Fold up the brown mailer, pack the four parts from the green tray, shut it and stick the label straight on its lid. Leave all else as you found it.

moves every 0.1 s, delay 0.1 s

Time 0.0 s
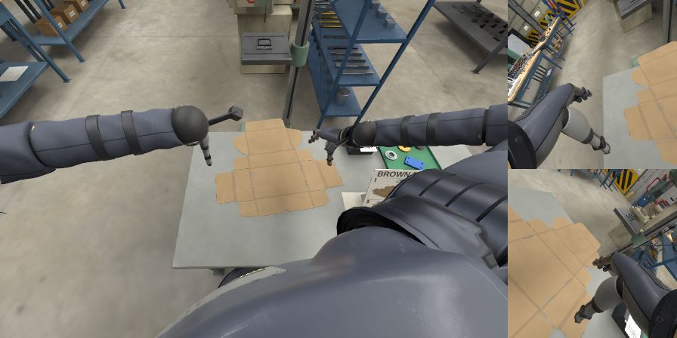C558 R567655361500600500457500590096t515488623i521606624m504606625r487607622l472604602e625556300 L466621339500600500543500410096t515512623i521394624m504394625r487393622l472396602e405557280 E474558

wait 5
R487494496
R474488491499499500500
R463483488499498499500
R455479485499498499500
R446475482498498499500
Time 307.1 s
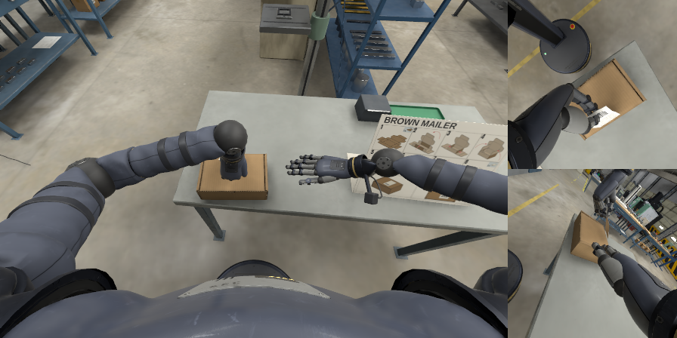C558 R555652324486599505407485534030t556604575i527643597m505654602r482645598l460623585e635574265 L485636338498565576506425565000t516460624i524449625m507449624r490457556l478459551e417597299 E500559

hold
L500503500
L500506500
L500507500
L500507499
L500506499
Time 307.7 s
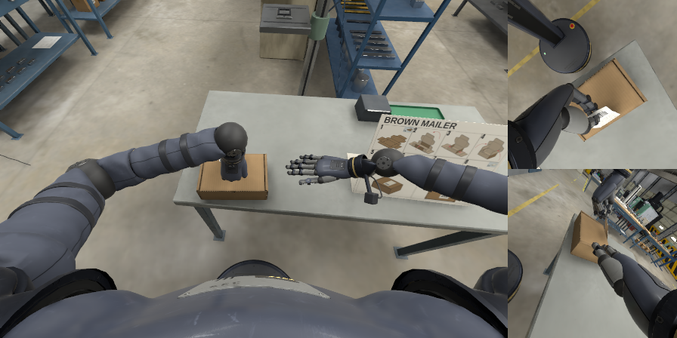C558 R555652324486599505407485534030t556604575i527643597m505654602r482645598l460623585e635574265 L485639338497565576506425565000t516460624i524449625m507449624r490457556l478459551e417598298 E500559

L500506499
L500506497
R499500501 L500506494
R492502507500498500500 L500507493
R483505514500495501500 L500509493
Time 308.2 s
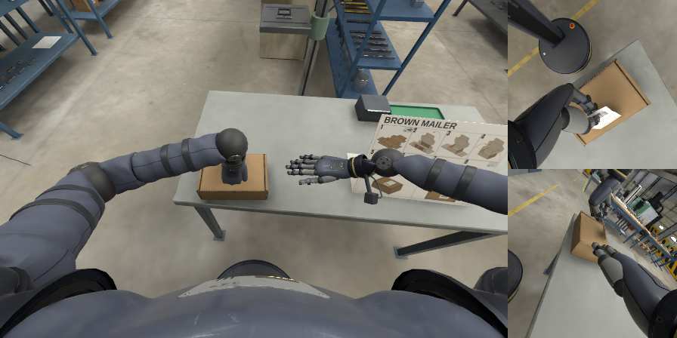C558 R555652325486599505407485534030t556604575i527643597m505654602r482645598l460623585e634575266 L485642336497565576506425565000t516460624i524449625m507449624r490457556l478459551e417600297 E500559

R475507521500493503500 L499510494
R470508526501492503500 L499510495
R467508529501491503500 L500510496
R467508529501491504500e469520532 L500510495
R470507526501492504500 L500510495t500491497i499504498
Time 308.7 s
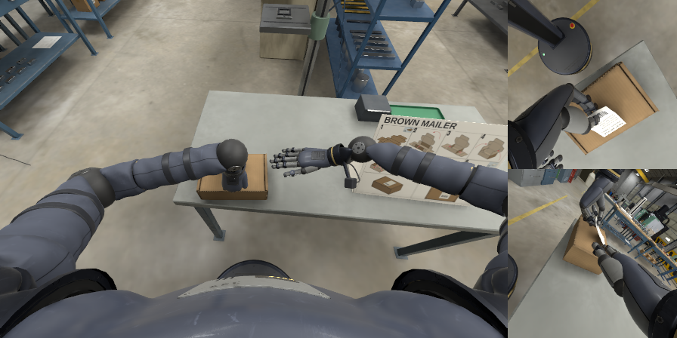C558 R540656338480598503404480519030t556604575i527643597m505654602r482645598l460623585e621586282 L485648333497565576506425565000t516460624i524449625m507449624r490457556l478459551e416602295 E500559

R475506522501493503500 L500510496
R481505516501495502500 L500506498
R486503511501497501500
R492501506501498501500
hold
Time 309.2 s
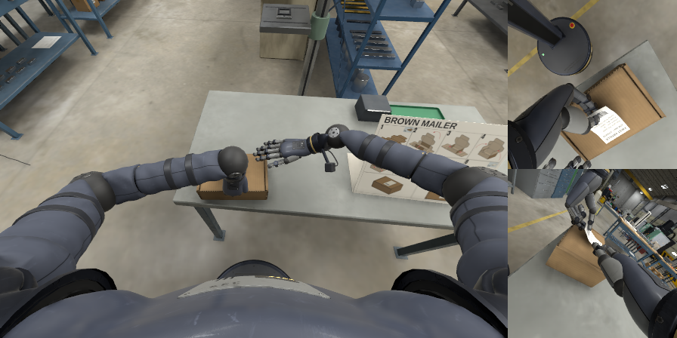C558 R528659347476597502403476509030t556604575i527643597m505654602r482645598l460623585e610591290 L485651332497565576506425565000t516460624i524448625m507449624r490457556l478459551e416603294 E500559

hold
R501500500
R498501500
R487503499500500501500
R474507497500500502500
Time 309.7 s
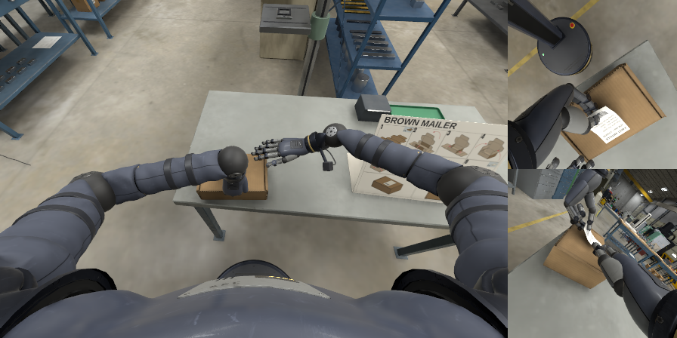C558 R526659347475597502404475509030t556604575i527643597m505654602r482645598l460623585e608592290 L485651332497565576506425565000t516460624i524448625m507449624r490457556l478459551e416603294 E500559

R465509495500500503500
R464510495501500504500e481511507
R471511496501500503500
R480512498501500502500
R490515499
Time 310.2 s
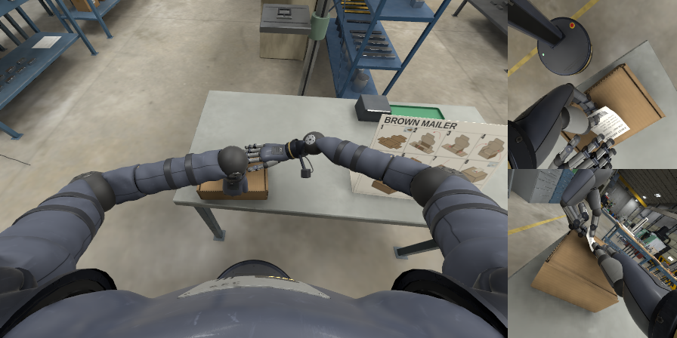C558 R509665345470595503405470508030t556604575i527643597m505654602r482645598l460623585e599599293 L485651332498565576506425565000t516460624i524448625m507449624r490457556l478459551e416603294 E500559

R496515499500500501500
R499513499
R500512499
R501512500
R501512500m499499501r500499501
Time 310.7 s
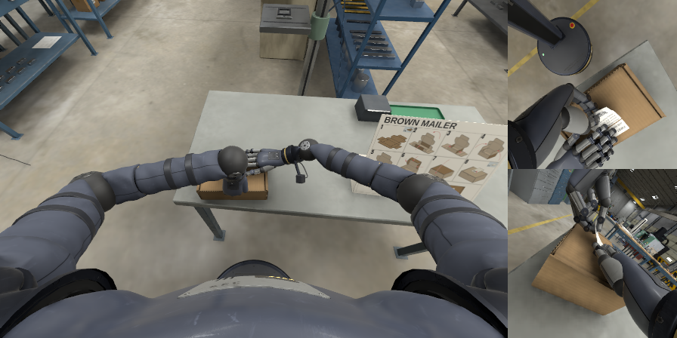C558 R508671346467595503406467508032t556604575i527646593m505655599r482647596l460623585e595603292 L485651332497565576506425565000t516460624i524448625m507449624r490457556l478459551e416603294 E500559

R500513499m499497503r500498501
R501514499
R501515499
R501515499i500493509m498496505r499498502
R501514499t501500500i500492510r499497504
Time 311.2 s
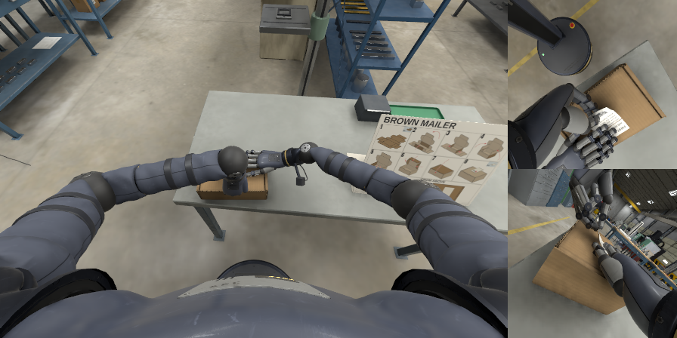C558 R508674346464593504407464508035t556604574i527649590m505658596r483649592l460624583e593606290 L485651332497565576506425565000t516460624i524448625m507449624r490457556l478459551e416603294 E500559

Ri500491511m498495507r499496506l501498503
Rt499500500i500490512m498494508r499495507
Rt499500500i500489513m498493509
Ri500488514m498492510r499493508l501497503
Rt499500501i500487514m498491511r499492509
